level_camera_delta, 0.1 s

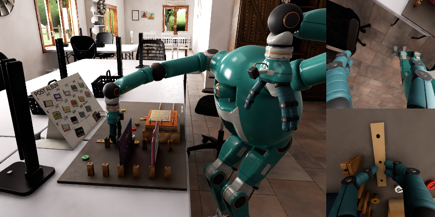R -218 506 924, 1 100 -1, 7 1 100, 14, tips 0 -15 144, 12 16 146, -12 16 146. L 282 222 556, 0 100 0, -35 0 94, 126, tips 0 75 145, 12 -74 147, -12 -74 147. Base. Camera 1275, 0 35 94, 100 -1 0

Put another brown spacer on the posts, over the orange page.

R500500500500500500493t500503499i500497499m500497499 L500500500 B500500500
